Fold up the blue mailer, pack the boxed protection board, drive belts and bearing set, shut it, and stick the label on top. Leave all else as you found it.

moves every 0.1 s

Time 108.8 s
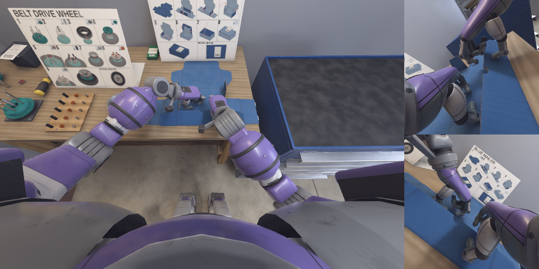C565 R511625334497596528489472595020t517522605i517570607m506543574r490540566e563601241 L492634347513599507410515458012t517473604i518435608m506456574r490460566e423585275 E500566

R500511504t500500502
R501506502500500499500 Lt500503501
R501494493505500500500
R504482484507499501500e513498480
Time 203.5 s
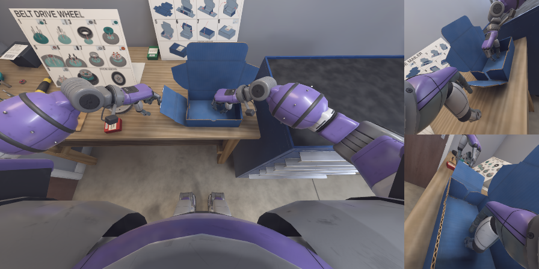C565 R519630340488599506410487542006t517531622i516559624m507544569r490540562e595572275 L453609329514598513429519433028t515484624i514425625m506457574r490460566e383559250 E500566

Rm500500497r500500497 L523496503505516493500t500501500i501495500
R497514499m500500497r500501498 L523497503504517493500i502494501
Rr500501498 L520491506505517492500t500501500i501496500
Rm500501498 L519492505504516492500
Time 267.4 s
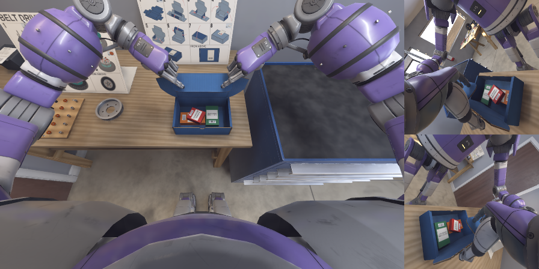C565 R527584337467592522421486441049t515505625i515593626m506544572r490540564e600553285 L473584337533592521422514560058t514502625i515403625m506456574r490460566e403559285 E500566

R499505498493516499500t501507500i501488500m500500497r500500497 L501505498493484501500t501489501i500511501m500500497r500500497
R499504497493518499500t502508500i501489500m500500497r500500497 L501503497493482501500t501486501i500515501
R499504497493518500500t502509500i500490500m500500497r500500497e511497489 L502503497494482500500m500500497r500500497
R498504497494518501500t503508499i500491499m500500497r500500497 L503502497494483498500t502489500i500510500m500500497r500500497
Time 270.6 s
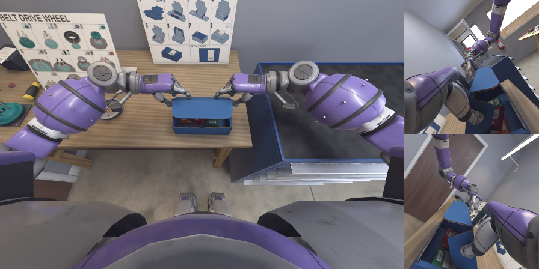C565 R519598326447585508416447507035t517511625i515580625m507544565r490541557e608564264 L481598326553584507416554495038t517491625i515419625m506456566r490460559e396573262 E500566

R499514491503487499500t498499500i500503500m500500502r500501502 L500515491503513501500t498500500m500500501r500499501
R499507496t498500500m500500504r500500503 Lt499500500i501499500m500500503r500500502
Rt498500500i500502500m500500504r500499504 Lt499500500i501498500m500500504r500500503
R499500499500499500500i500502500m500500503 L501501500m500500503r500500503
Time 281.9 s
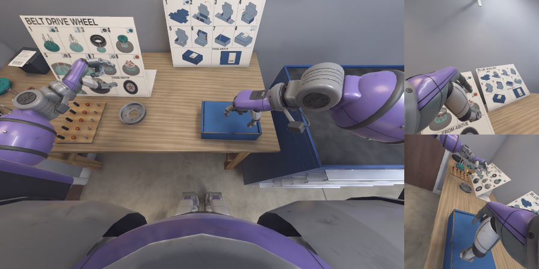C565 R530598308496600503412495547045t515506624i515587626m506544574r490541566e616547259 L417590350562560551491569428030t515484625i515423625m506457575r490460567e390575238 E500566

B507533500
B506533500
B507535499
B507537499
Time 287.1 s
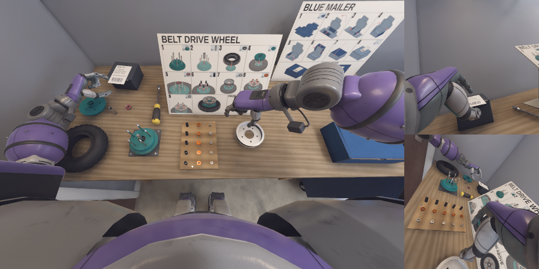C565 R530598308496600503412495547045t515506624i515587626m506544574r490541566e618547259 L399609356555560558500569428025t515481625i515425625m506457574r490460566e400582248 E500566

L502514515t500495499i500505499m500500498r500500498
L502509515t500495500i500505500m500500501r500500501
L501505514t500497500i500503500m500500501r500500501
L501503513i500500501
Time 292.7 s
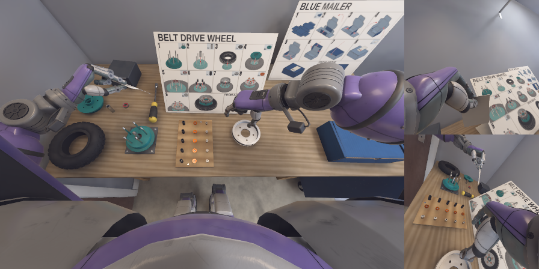C565 R530598308496600502412495547045t515506624i515587626m506544574r490541566e619547259 L437579329567560543483569430000t516461624i517449625m506456567r490458560e389569220 E500566

B493484505
B492482505
B491480505
B490478506
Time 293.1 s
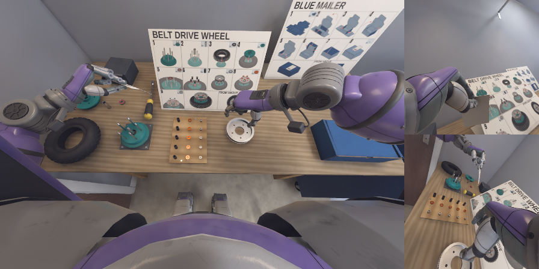C565 R530598308496600502412495547045t515506624i515587626m506544574r490541566e618547259 L437580329567560543483569430000t516461624i517449625m506456567r490458560e388569220 E500566

B489476507
B488475507
B487474507
B487472508
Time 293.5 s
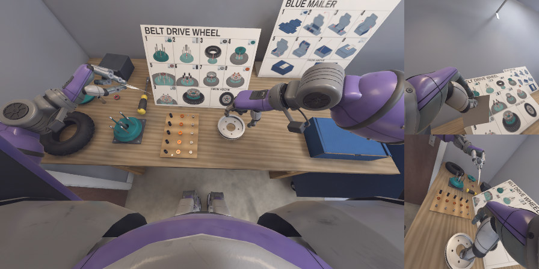C565 R530598308496600502412495547045t515506624i515587626m506544574r490541566e618547259 L437579329567560543483569430000t516461624i517449625m506456567r490458560e388569220 E500566

B487470508
B486469509
B485467509
B484466509
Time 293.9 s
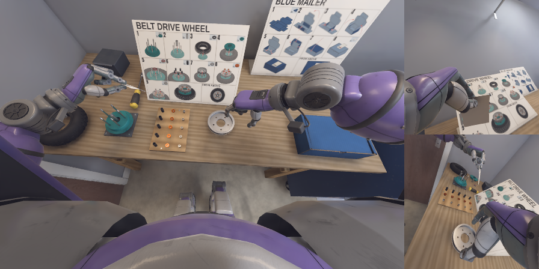C565 R530598308496600502412495547045t515506624i515587626m506544574r490541566e620547258 L437579329567560543483569430000t516461624i517449625m506456567r490458560e390569219 E500566

B484465510
B484464510
B483464510
B482462510
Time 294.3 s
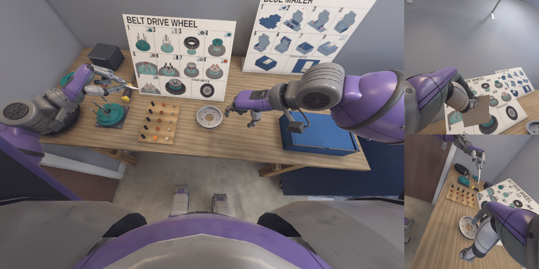C565 R530598308496600502412495547045t515506624i515587626m506544574r490541566e618547259 L437580329567560543483569430000t516461624i517449625m506456567r490458560e388569220 E500566

B482462511
B482461511
B482461511
B482460511
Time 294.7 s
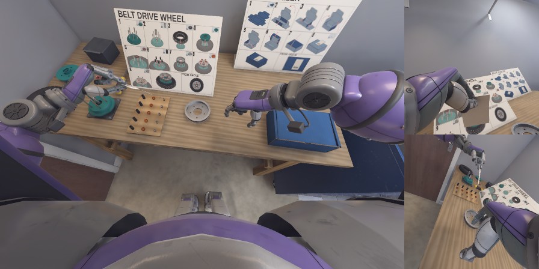C565 R530598308496600502412495547045t515506624i515587626m506544574r490541566e618547259 L437579329567560543483569430000t516461624i517449625m506456567r490458560e388569220 E500566

B482460511
B482460511
B481459511
B481460511
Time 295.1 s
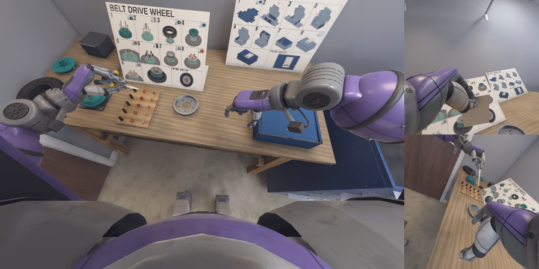C565 R530598308496600502412495547045t515506624i515587626m506544574r490541566e618547259 L437579329567560543483569430000t516461624i517449625m506456567r490458560e388569220 E500566

B481459511
B482460511
B482460511
B483462511
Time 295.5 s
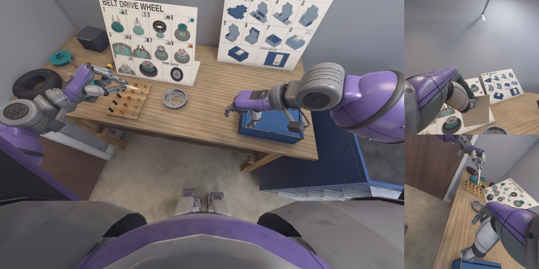C565 R530598308496600503412495547045t515506624i515587626m506544574r490541566e618547259 L437579329567560543483569430000t516461624i517449625m506456567r490458560e388569221 E500566

B483462511
B483463510
B483463510
B484465510
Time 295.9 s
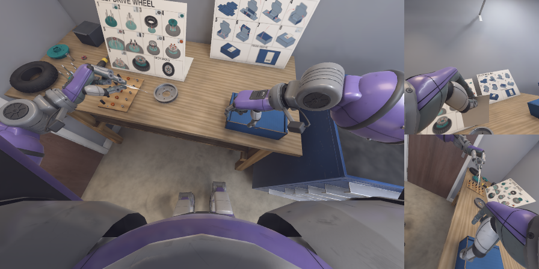C565 R530598308496600503412495547045t515506624i515587626m506544574r490541566e618547259 L437579329567560543483569430000t516461624i517449625m506456567r490458560e388569221 E500566

B484465510
B485467509
B485468509
B485469509
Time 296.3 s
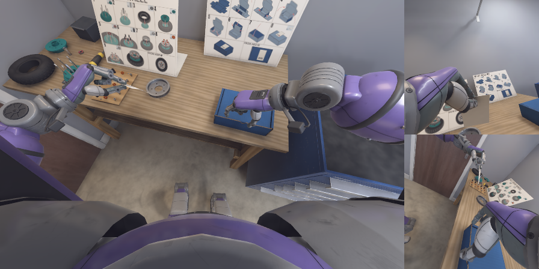C565 R530598308496600503412495547045t515506624i515587626m506544574r490541566e618547259 L437579329567560543483569430000t516461624i517449625m506456567r490458560e388569220 E500566

B486471508
B487473507
B488474507
B489475507
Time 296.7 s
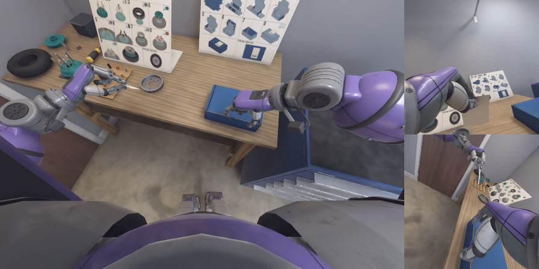C565 R530598308496600503412495547045t515506624i515587626m506544574r490541566e618547259 L437579329567560543483569430000t516461624i517449625m506456567r490458560e388569220 E500566

B490477507
B490478506
B491480505
B492483505
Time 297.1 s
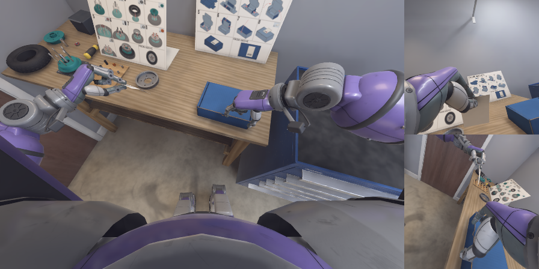C565 R530598308496600502412495547045t515506624i515587626m506544574r490541566e619547259 L437579329567560543483569430000t516461624i517449625m506456567r490458560e389569220 E500566

B493485504
B493487504
B495489503
B496491503
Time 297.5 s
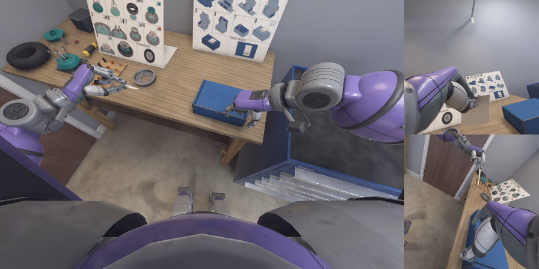C565 R530598308496600503412495547045t515506624i515587626m506544574r490541566e618547259 L437579329567560543483569430000t516461624i517449625m506456567r490458560e388569221 E500566

B497492502
B497495501
B498497501
hold
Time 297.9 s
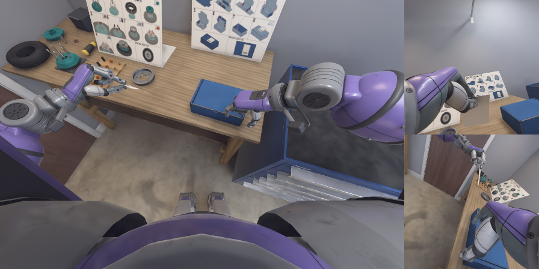C565 R530598308496600503412495547045t515506624i515587626m506544574r490541566e618547259 L437579329567560543483569430000t516461624i517449625m506456567r490458560e388569221 E500566

hold
hold
hold
hold
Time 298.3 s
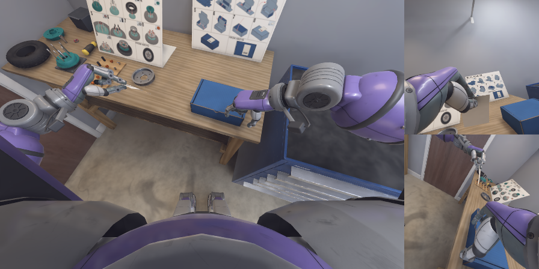C565 R530598308496600502412495547045t515506624i515587626m506544574r490541566e618547259 L437579329567560543483569430000t516461624i517449625m506456567r490458560e388569220 E500566

R511501519499499499500 L523502503502500499500
R521503540499499498500 L546504507503499499500
R526504548499499498500 L555504510504498499500
R526504548499499498500 L555503509504499499500
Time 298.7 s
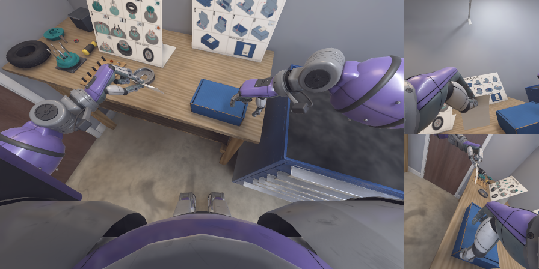C565 R536599319498600501411497546045t515506624i515587626m506544574r490541566e617547263 L449581331568559545484571432000t516461624i517449625m506456567r490458560e389572226 E500566

R525503546499499497500 L554503508504499498500
R525503546499498497500 L553503508504499498500
R525504546499498497500 L554503508504499499500t502496499i501504499e501498545
R523504543 L554504508504499499500t502495499e511506544
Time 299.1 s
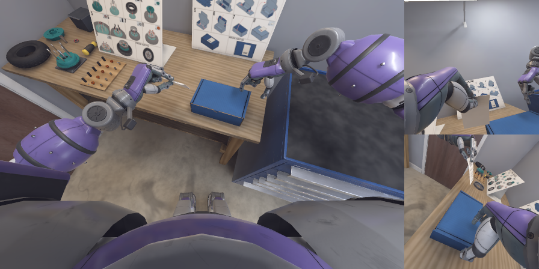C565 R548601339501600499410501544045t515506624i515587626m506544574r490541566e611550272 L473582335568554549487576436000t516461624i517449625m506456567r490458560e390572243 E500566

R514502525500500498500 L553505508503499499500m500500499r500500499e522515538
R505500509 L554504508504499499500i500505498e531522534
L554504507504499499500t501495498i500506498
L552506507503499499500
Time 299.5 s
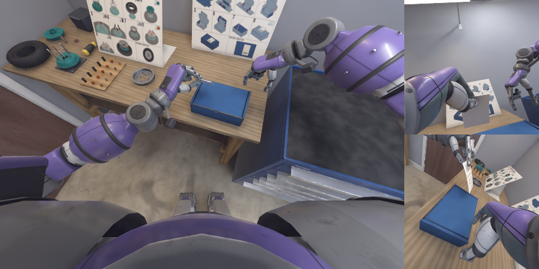C565 R553601348503600498410504543045t515506624i515587626m506544574r490541566e608550276 L499584339568549554490580441000t516460624i517449626m506456567r490458559e402581257 E500566

L547507506502499499500
L541510505
L536511503501500500500
L531511502
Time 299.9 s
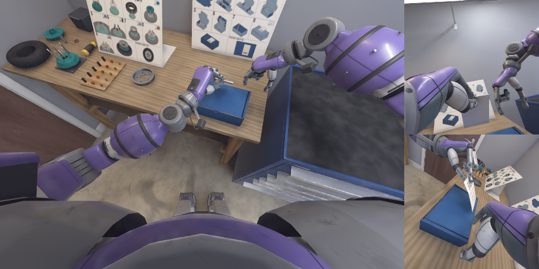C565 R553601348503600499410504543045t515506624i515587626m506544574r490541566e608550276 L516587342568547556491581442000t516461624i517449625m506456567r490458559e418589264 E500566

L519508501t501495499i501504499
L507503500
Lm500500501r500500501
hold
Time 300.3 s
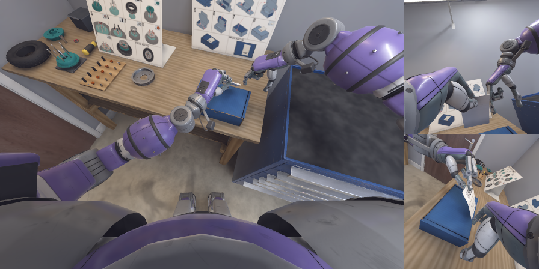C565 R553601348503600499410504543045t515506624i515587626m506544574r490541566e608550276 L523590342568547556491581443000t516461624i517449626m506456567r490458559e423591265 E500566

hold
hold
L500514500e508508488
L499527499e514515478
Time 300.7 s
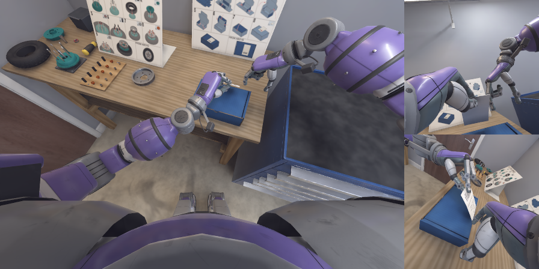C565 R553601348503600499410504543045t515506624i515587626m506544574r490541566e608550276 L523594342568547556491581442000t516461624i517449626m506456567r490458560e424592263 E500566

L498528494
L496523489
L495521489
R500500500 L496522490
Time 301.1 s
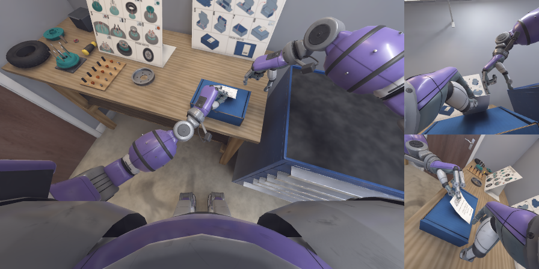C565 R553601348503600499410504543045t515506624i515587626m506544574r490541566e608550276 L522604338568547556491581443000t516461624i517449626m506456567r490458560e427596254 E500566

L497523491
L498523492
L499513496
hold
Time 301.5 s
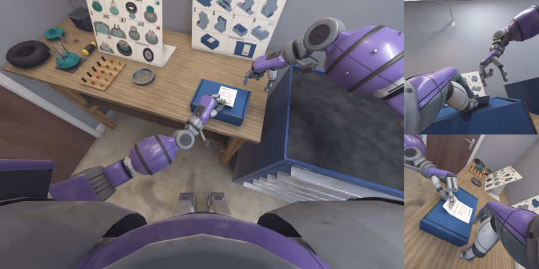C565 R553601348503600499410504543045t515506624i515587626m506544574r490541566e608550276 L521612335568547556491581443000t516461624i517449626m506456567r490458560e425596254 E500566

hold
hold
R481505499499500498500 L499500500499502500500
R462511499497500495500 L498500501500503500500
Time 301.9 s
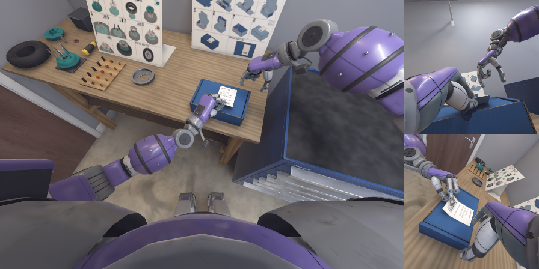C565 R547603348505600497410506543045t515506624i515587626m506544574r490541566e606551277 L520612335569547554490581442000t516461624i517449626m506456567r490458560e424595254 E500566

R460515499497500494500 L497500501500503500500
R468517499498500496500 L497500502500503500500t501496499i500503499
R483519499500500498500 L499499501t500499500i500501500
R495521499e495506501 L500498501t499500500i500499500
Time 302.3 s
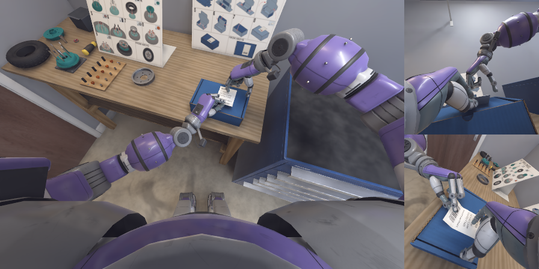C565 R537610347511599495410512543045t515506624i515588626m506544574r490541566e599555284 L520612336571547552488581443000t516461624i517449625m506456567r490458560e423593257 E500566

R500521500e497505499 L501497501t500501500
R501520499 L501497501t500499499
R503521498 L500498502t501499499i500499500
Ri499506501 L500498503t502500499i500497500
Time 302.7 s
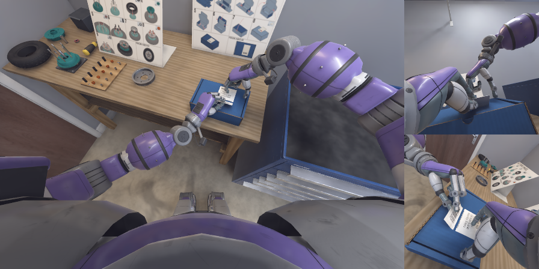C565 R535613349507600498410507543042t515506624i515582625m506544574r490541566e599557284 L520611337571547552488581443000t514464625i517448625m506456567r490458560e423593258 E500566

Ri499508501 L500497503t502507499i499489500m500500502r500501502
Ri499509501 Lt501503499i499494500m500500503r500501503
Ri499511501 L499497497t501507499i498492500m500500502r500501504
Ri499512500 L497497492t502505500m500500502r500500503
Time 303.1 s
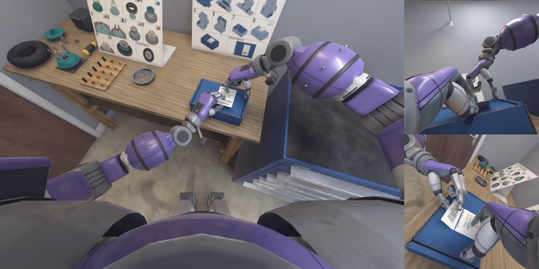C565 R535613349506600498410506543042t515506624i516582625m506544574r490541566e599557283 L520610336571547552488581443011t512473624i516439625m506456570r490460564e423594257 E500566

Ri499513500 L495497489t503504499i499495500m500500502r500500502
R504519497i498514500 L493498486t505503499m500500502r500500502
L493497484t506502500m500500502
Ri497511499 L494498483t508502500
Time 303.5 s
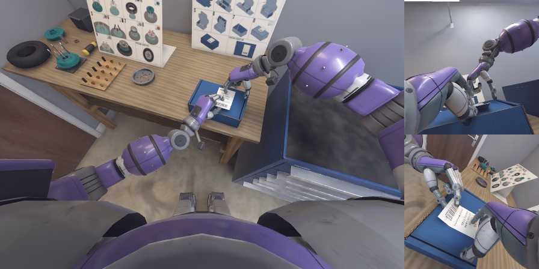C565 R535612348505600498410505542046t515506624i518589626m506544574r490541566e599557283 L518609332571547553488582444015t509476624i515436625m507456573r490460566e420594254 E500566

L494498482t510501500m500500502
L494498482t512500500
Ri496504499 L495498489t506498500
Ri495502500 Lt498496500
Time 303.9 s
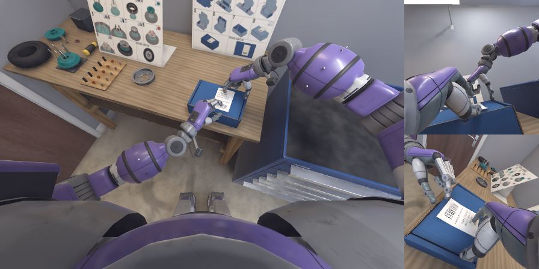C565 R536613349505600498410505542048t515506624i516593625m506544574r490541566e599557284 L516609327571547552488581443015t519475624i515435625m507456574r490460566e418594250 E500566

Ri496500500 Lt496496500
Ri495500500
Ri495499500 Lt498498500
hold
